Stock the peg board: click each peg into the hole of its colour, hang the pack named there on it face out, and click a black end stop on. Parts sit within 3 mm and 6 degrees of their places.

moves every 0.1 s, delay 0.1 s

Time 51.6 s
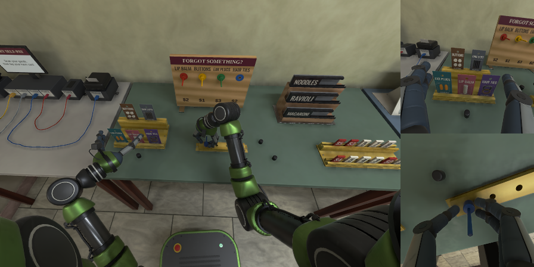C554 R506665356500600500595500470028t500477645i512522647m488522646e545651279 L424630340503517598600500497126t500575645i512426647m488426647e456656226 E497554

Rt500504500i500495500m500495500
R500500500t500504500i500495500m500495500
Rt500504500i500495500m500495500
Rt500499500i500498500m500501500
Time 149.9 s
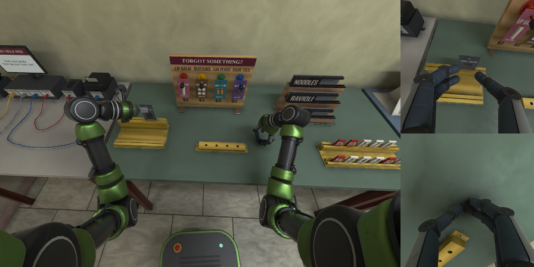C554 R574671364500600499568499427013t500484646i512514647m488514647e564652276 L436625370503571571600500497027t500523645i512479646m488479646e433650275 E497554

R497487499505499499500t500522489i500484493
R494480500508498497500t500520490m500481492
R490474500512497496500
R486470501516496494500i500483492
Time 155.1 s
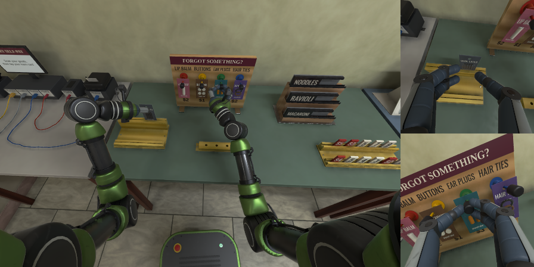C554 R523623401511502599596526489008t500487644i512512646m488513646e551656264 L436625370503571571600500497027t500523645i512479646m488479646e433650275 E497554

R501499508t500521490i500481491m500478490
R501499509t500524487i500479489m500476488
R501499510t500527485i500477488m500474486
Rt500528483i500478489m500476488
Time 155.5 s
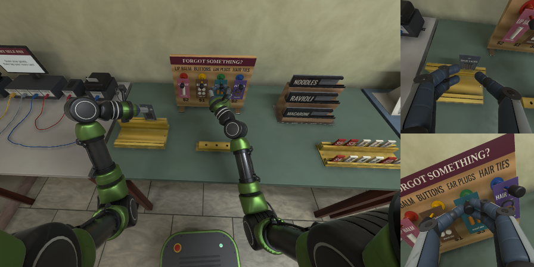C554 R523623403511502599596526489008t500488644i512512645m488512646e550656266 L436625370503571571600500497027t500523645i512479646m488479646e433650276 E497554

Ri500478490
Rt500527484
hold
hold
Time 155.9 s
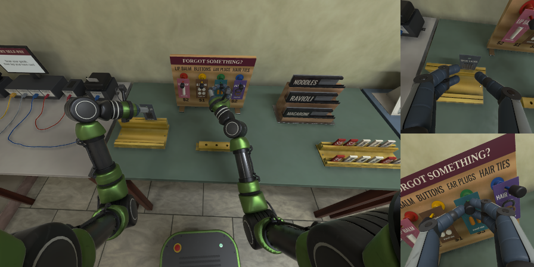C554 R519621403510502599596526489007t500489643i512513645m488513646e548654267 L433623369502571571600500497027t500523645i512479646m488479646e431648276 E497554

R502500505
R502500503
R502500500
R501499498t500520490i500482493m500481492
R501499498t500507497i500494498m500493498
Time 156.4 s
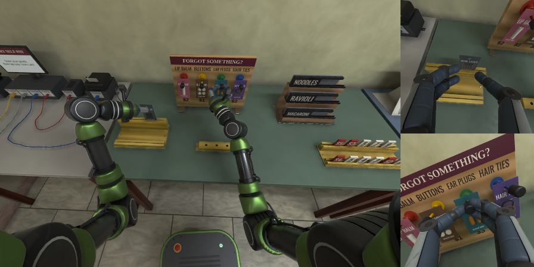C554 R523623403511502599596526489007t500489643i512513645m488513646e550656266 L436625370503571571600500497027t500523645i512479646m488479646e433650276 E497554

R501499498t500499500i500501500m500501500
Rt500498500i500502500m500502500
Rt500498500i500503500m500503500
Rt500497500i500504500m500504500
R500499498t500494501i500506500m500506500
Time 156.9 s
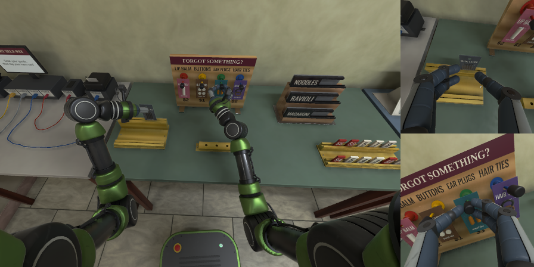C554 R523623402511502599596526489014t500485644i512516646m488516646e551656265 L436625370503571571600500497027t500523645i512479646m488479646e433650275 E497554

R500499496t500493501i500506500m500506500
R500499493t500495501m500503500
R500499487t500497501i500502501
R499499480t500494501i500505501m500504500
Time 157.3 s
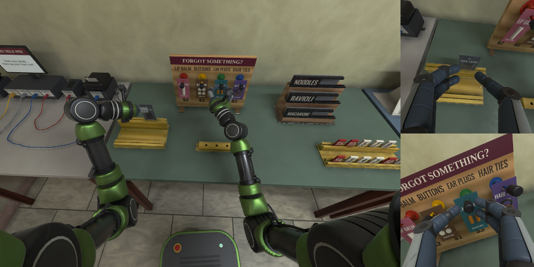C554 R523623400511502599596526489026t500479645i512522646m488522646e551656264 L436625370503571571600500497027t500523645i512479646m488479646e433650275 E497554

R499498472t500490500i500509500m500509500
R499497466t500491500i500508500
R499495462
R498494461
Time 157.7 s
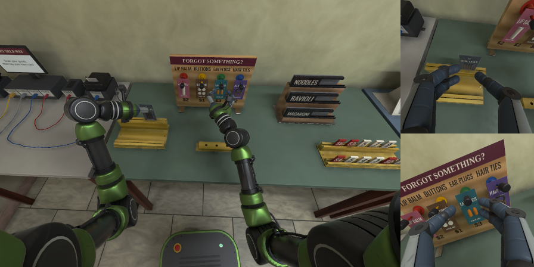C554 R522622391511502599596526489043t500470645i512529646m488529647e552657257 L436625370503571571600500497027t500523645i512479646m488479646e433650275 E497554

R498494465
R498495472
R499496480
R499497486500500499500
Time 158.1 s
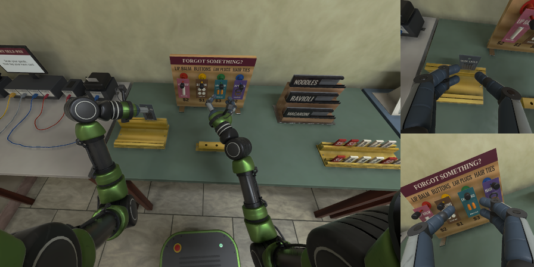C554 R522621380511502599596526489045t500469645i512530646m488530647e554658247 L436625370503571571600500497027t500523645i512479646m488479646e433650276 E497554

hold
hold
hold
hold
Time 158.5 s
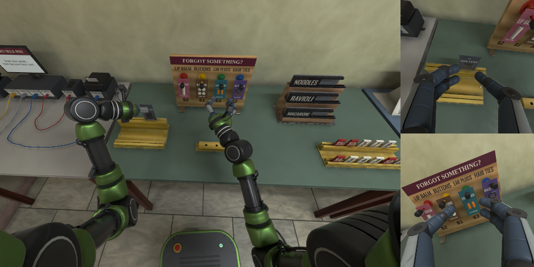C554 R521620378511502599596525489045t500469645i512530646m488530647e555658244 L436625370503571571600500497027t500523645i512479646m488479646e433650276 E497554

R501499499
hold
hold
hold
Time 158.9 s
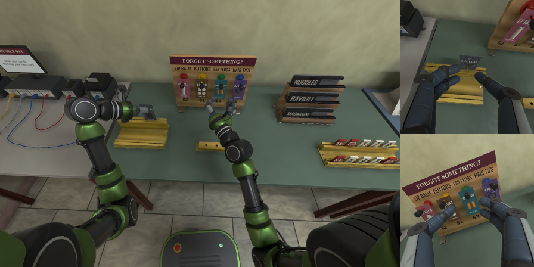C554 R521620378511502599596525489045t500469645i512530646m488530647e555658244 L436625370503571571600500497027t500523645i512479646m488479646e433650276 E497554

hold
hold
hold
hold
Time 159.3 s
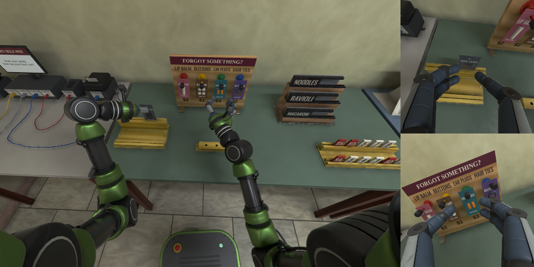C554 R522620378511502599596525489045t500469645i512530646m488530647e555658244 L436625370503571571600500497027t500523645i512479646m488479646e433650276 E497554

done
